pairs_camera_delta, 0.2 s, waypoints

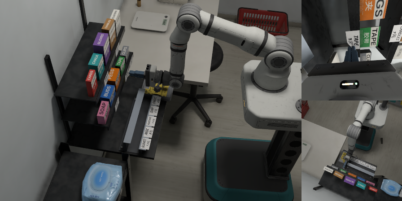R -93 -134 1829, -98 -15 12, 0 -65 -76, 0. Camera 1446, 0 -65 -76

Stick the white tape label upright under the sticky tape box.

position x=+3 y=+0 z=-1 rotation rx=+0.0 ry=-0.1 rz=+0.2
